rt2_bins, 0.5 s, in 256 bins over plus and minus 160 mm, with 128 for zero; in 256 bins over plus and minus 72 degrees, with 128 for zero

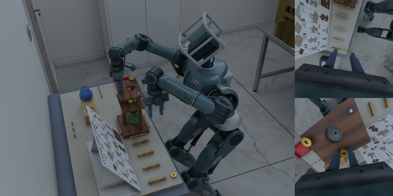R 499 -61 308, 0 0 -100, 33 95 0, 24. L 400 240 339, 1 1 -100, -100 -2 -1, 41. Base. Camera 717 1250 1252, -21 -76 -61, -95 30 -5

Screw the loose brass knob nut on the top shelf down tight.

0 128 128 128 128 128 27 210 128 128 128 128 128 128 161 128 128 128
